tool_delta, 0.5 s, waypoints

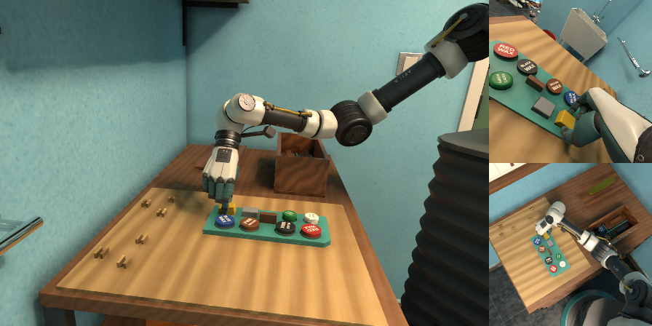R -26 356 726, 0 100 0, -14 0 -99, 14, tips 15 26 124, 15 66 125, 7 43 74, -10 40 66, -21 39 59. Base. Camera 395, 2 32 95, 100 -5 0

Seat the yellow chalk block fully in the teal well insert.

R501500492500497500486t501512497i502489497m500500495r500500495l501501495 B500500500
